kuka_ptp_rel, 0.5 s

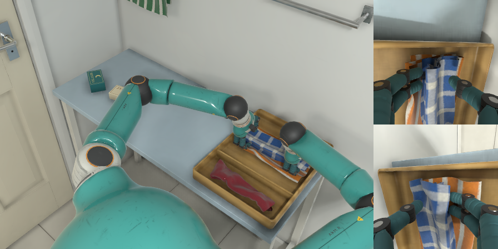R joints 118 50 -80 95 -115 76 76, 649 -67 44, 49 0 -87, -87 1 -49, 39, tips 0 -29 146, 12 28 146, -12 28 146. L joints 110 57 -71 102 -119 79 72, 639 117 45, 50 0 -86, 86 0 50, 40, tips 0 29 146, 12 -28 146, -12 -28 147. Torso joints 314. Base. Camera -214 -327 966, 56 48 -68, 66 -75 1

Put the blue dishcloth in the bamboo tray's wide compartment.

R: PTP_REL {A1 -0.40, A2 0.49, A3 -0.59, A4 2.82, A5 -2.89, A6 0.16, A7 2.79}
R: GRIP(29.0)
R: SET_thumb({thumb_x 0.0, thumb_y 4.8, thumb_z 0.5})
R: SET_index({index_x 0.0, index_y -5.1, index_z 0.1})
R: SET_middle({middle_x 0.0, middle_y -5.1, middle_z 0.1})
L: PTP_REL {A1 -0.88, A2 0.96, A3 -0.16, A4 2.72, A5 -2.72, A6 -0.74, A7 1.84}
L: GRIP(29.3)
L: SET_thumb({thumb_x 0.0, thumb_y -5.1, thumb_z 0.0})
L: SET_index({index_x 0.0, index_y 5.1, index_z 0.1})
L: SET_middle({middle_x 0.0, middle_y 5.1, middle_z 0.1})
